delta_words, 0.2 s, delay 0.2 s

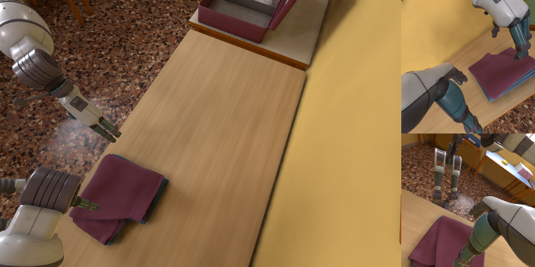R -352 679 77, 16 98 -10, -84 19 50, 119, tips 21 -14 152, 30 130 153, 6 130 155. L -341 683 314, -4 100 2, -87 -5 49, 119, tips 21 14 152, 30 -130 154, 6 -131 154. Base. Camera 1699, 5 91 40, 100 -5 0

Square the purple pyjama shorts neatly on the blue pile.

done
